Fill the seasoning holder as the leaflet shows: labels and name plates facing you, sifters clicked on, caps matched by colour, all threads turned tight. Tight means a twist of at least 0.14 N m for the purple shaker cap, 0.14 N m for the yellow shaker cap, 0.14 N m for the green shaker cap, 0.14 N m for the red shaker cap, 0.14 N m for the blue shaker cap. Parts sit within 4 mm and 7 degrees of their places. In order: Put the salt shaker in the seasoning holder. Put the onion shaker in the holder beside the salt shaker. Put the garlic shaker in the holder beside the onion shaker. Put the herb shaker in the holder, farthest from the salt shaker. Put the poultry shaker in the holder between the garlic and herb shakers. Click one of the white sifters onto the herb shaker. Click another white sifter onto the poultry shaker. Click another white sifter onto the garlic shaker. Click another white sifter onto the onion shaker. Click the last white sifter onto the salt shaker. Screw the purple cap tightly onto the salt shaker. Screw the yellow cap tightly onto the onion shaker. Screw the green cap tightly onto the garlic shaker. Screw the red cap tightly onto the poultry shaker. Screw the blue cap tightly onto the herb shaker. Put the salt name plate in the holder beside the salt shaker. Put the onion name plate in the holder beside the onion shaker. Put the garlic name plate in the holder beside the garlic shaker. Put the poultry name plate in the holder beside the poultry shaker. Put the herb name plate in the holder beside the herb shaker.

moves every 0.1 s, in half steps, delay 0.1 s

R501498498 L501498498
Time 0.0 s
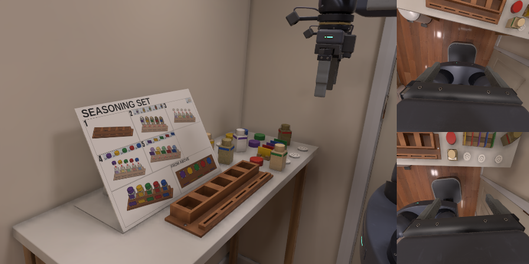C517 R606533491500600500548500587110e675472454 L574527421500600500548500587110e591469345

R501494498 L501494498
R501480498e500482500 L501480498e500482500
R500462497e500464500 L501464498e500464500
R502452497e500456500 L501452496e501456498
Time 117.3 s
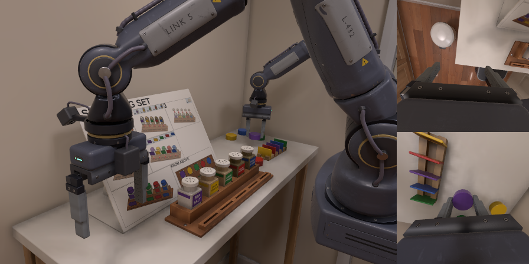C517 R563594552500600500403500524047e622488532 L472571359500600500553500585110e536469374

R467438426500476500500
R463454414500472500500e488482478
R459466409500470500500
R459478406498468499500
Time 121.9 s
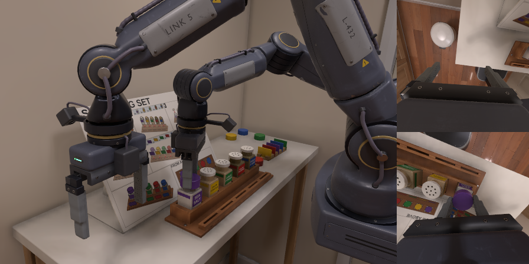C517 R501584418500600500480500402047e559508467 L472571359500600500553500585110e536469374

R503498502
hold
hold
R503498499500546500500
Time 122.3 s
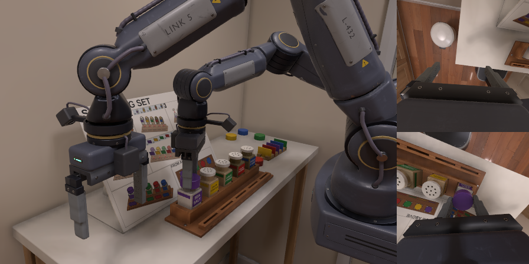C517 R501584418500600500480500402047e559508468 L472571358500600500553500585110e536469374

R503498499500592500500
R504500501500606500500
R504500501500608500500
R504500501500606500500
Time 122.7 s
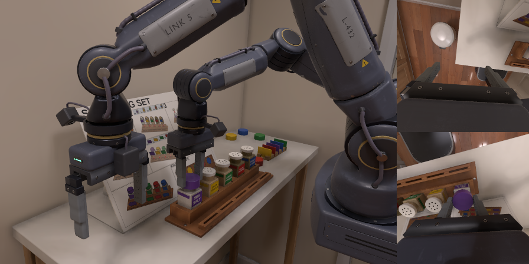C517 R501584418500600500425500434047e560506466 L472571359500600500553500585110e536469374

R503500499500608500500
R503500499500608500500e502496487
R504500501500608500500
R504500501500610500500
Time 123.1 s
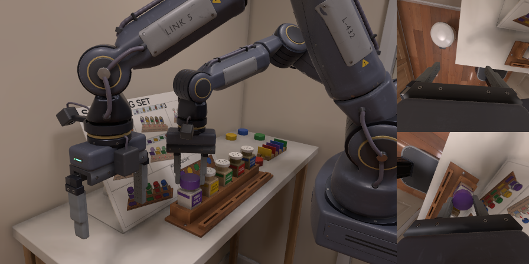C517 R501584418500600500400500510047e561503463 L472571359500600500553500585110e536469374

R503500499500610500500
R503500499500610500500
R504500501500608500500
R503500502500608500500
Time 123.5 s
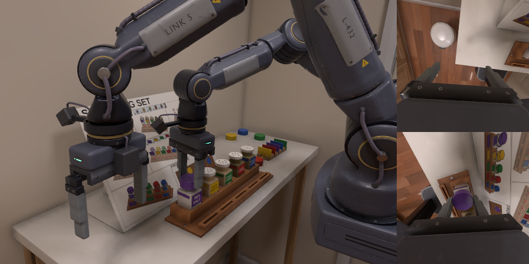C517 R501584418500600500440500580047e563501459 L472571359500600500553500585110e536469374

R503500502500608500500
R504500501500608500500
R504500501500610500500e504496483
R502500501500610500500
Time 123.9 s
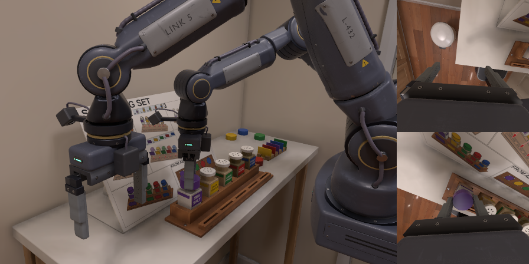C517 R501584418500600500517500599047e565498455 L472571358500600500553500585110e536469374

R502500501500610500500
R504500501500612500500
R504500501500608500500
R504500501500610500500
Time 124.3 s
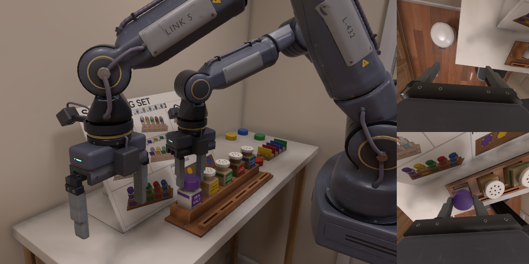C517 R501585418500600500584500554047e566497451 L472571359500600500553500585110e536469374

R504500501500610500500
R503500502500608500500
R504500501500608500500
R504500501500610500500
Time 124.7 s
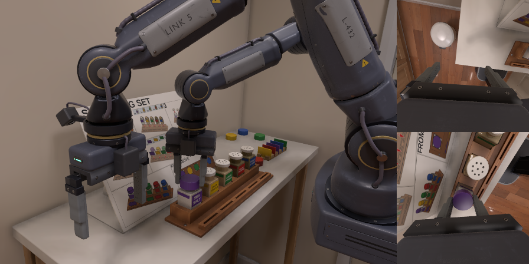C517 R501585418500600500597500474047e568495445 L472571358500600500553500585110e536469374

R504500501500602500500
R504500501500564500500
hold
hold
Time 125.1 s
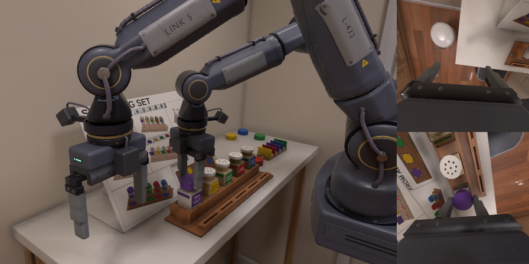C517 R501585418499600500566500425047e570495441 L472571359500600500553500585110e536469374

hold
R503500502500500500510
hold
hold
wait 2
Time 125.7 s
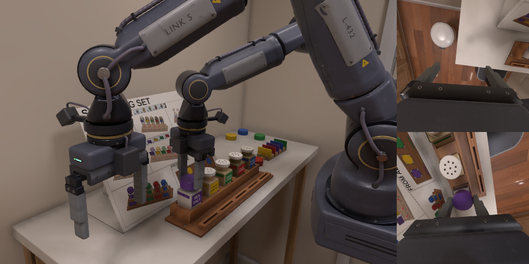C517 R501585418500600500566500424056e570495440 L472571358500600500553500585110e536469374

hold
R503498499500476500500
R503498499500432500500e489506521
R502498501500402500500
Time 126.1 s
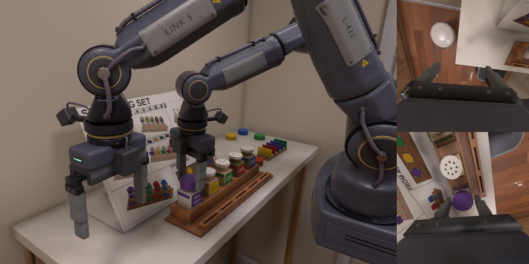C517 R501585418500600500571500429057e570495441 L472571359500600500553500585110e536469374

R502496501500392500500
R503496499500392500500
R503498499500394500500
R502498501500392500500
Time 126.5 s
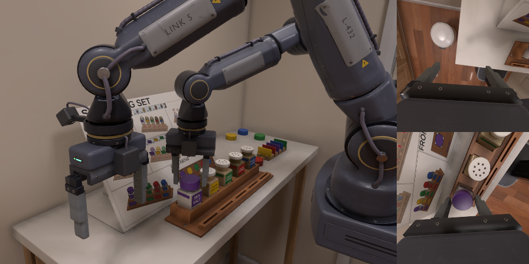C517 R501585418500600500600500499057e568496446 L472571359500600500553500585110e536469374

R502498501500392500500
R503498502500392500500
R504500501500392500500
R504500501500390500500
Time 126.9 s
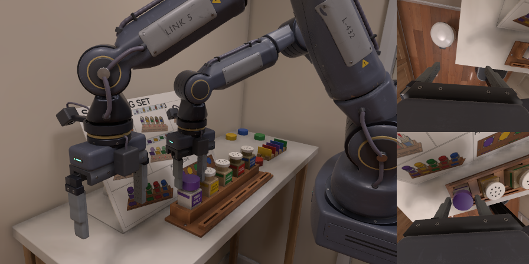C517 R500585418500600500569500572057e566497451 L472571359500600500553500585110e536469374

R503498499500392500500
R502498501500394500500
R502498501500392500500
R503500502500414500500
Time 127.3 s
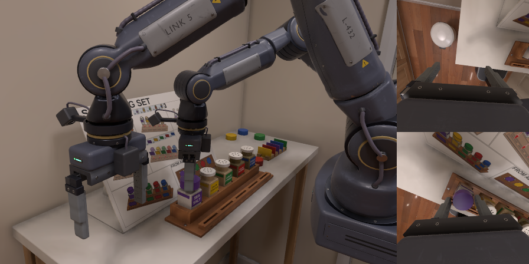C517 R500585418500600500495500600057e564499456 L472571359500600500553500585110e536469374

R504498501500458500500
hold
hold
R502498501500502500484
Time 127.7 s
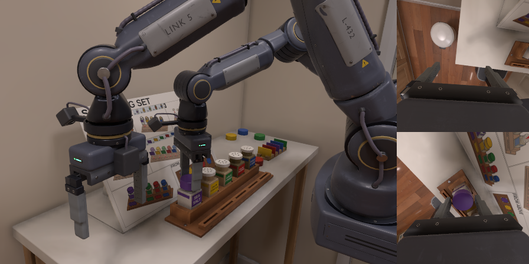C517 R501585418500600500457500590057e564500458 L472571359500600500553500585110e536469374

hold
hold
hold
hold
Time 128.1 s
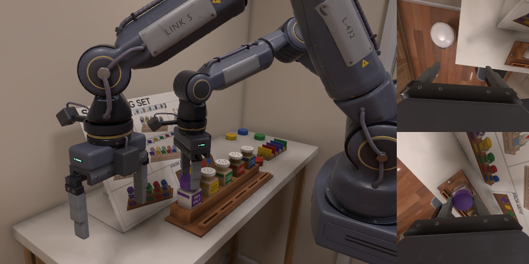C517 R500585418500600500458500591048e564500457 L472571359500600500553500585110e536469374

hold
R504500501500500500493
R504500501500500500504
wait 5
R503500499500540500500e498504499
R503500499500580500500
R504500501500594500500
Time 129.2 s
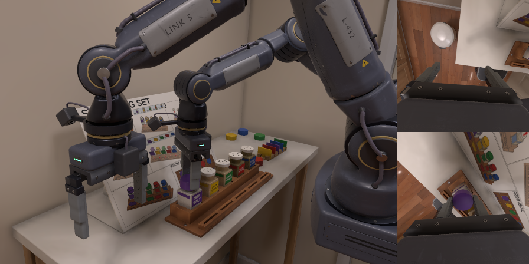C517 R501585418500600500469500595047e564500457 L472571359500600500553500585110e536469374

R504500501500596500500
R504500501500596500500
R502500501500596500500
R503500499500596500500
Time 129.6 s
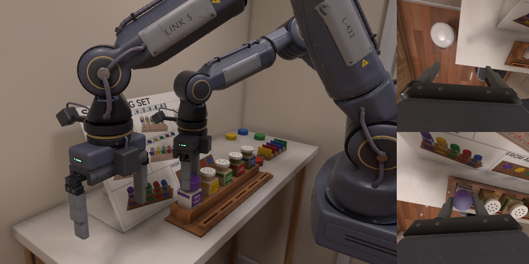C517 R501585418500600500538500592047e565498454 L472571358500600500553500585110e536469374

R504500501500594500500
R504500501500594500500
R504500501500596500500
R504500501500596500500
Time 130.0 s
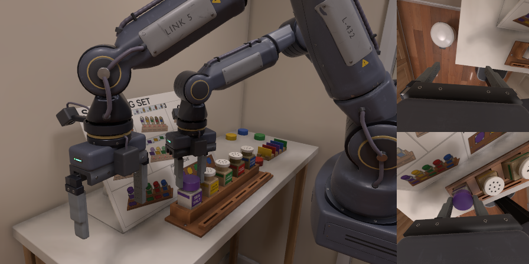C517 R501585418500600500590500544047e566497449 L472571359500600500553500585110e536469374

R503500502500594500500
R503500499500582500500
R503500499500566500500
R504500501500550500500
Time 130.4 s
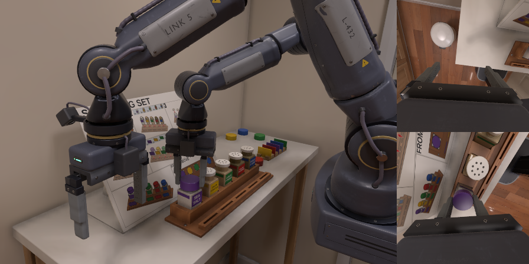C517 R501585418500600500597500477047e568496445 L472571358500600500553500585110e536469374

R504500501500534500500
R504500501500518500500
hold
R504500501500502500500
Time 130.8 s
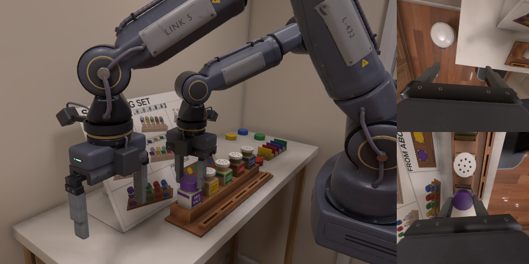C517 R500585418500600500588500452047e569496443 L472571359500600500553500585110e536469374

hold
R504500501500500500519
hold
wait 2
R502498501
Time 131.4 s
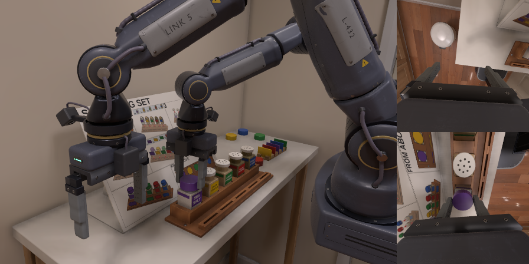C517 R501585418500600500587500452057e569496443 L472571359500600500553500585110e536469374

hold
R502492504
R507468514
R515444529e516462527
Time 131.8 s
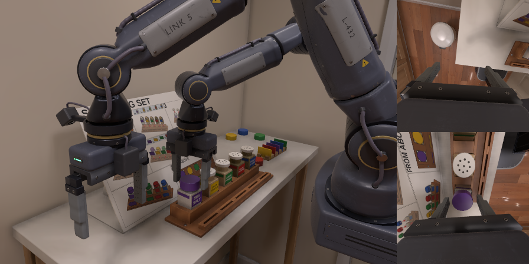C517 R501585418500600500588500452066e569495443 L472571359500600500553500585110e536469374

R528442556500494500500
R540454581500488500500
R548474595500484500500
R548488598500482500500
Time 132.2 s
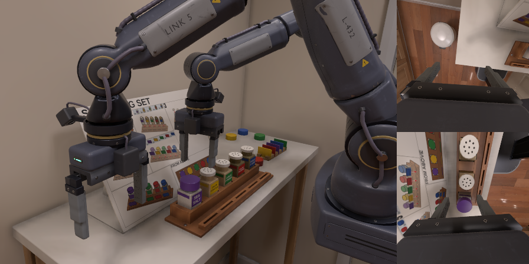C517 R506574430500600500590500456066e575484452 L472571359500600500553500585110e536469374

R548498598500480500500
R549504601501476498500
R548510598501476498500
R547512600500474500500
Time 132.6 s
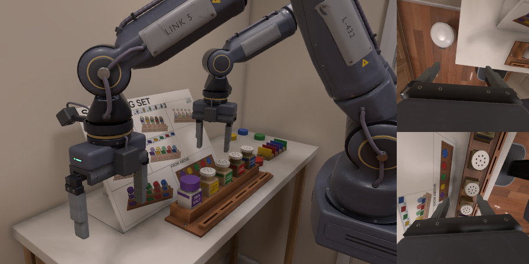C517 R516574452500600500596500470066e582475466 L472571359500600500553500585110e536469374

R544512600500472500500
R543512602500472500500
R539512602500472500500e523498567
R536512602500472500500e523504567
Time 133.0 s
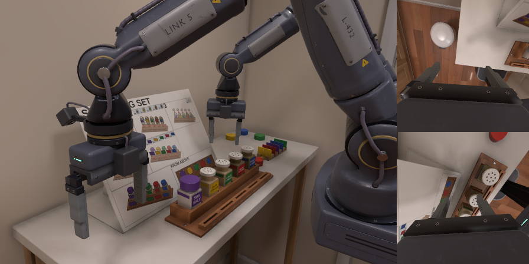C517 R525577474500600500600500491066e588471480 L472571359500600500553500585110e536469374

R533512603500472500500e522506562
R531512603501470498500e519510558
R528512607503470499500
R524512606500470500500
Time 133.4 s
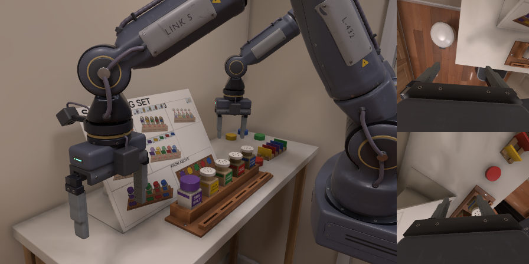C517 R532580497500600500599500513066e594472494 L472571359500600500553500585110e536469374

R521512607500470500500
R522514610500472500500
R517512606500472500500
R514512607502472501500
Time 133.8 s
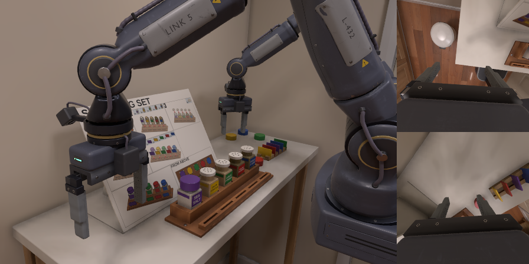C517 R537583520500600500594500535066e597476506 L472571359500600500553500585110e536469374

R511512607502474501500
R510514609500476500500
R509514606500478500500
R510518609502480501500
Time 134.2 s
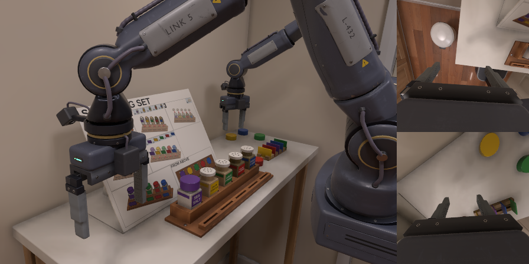C517 R539586544500600500585500553066e599484517 L472571359500600500553500585110e536469374

R509520606502482501500
R508522601500484500500
R508528586500490500500
R507532562502496501500
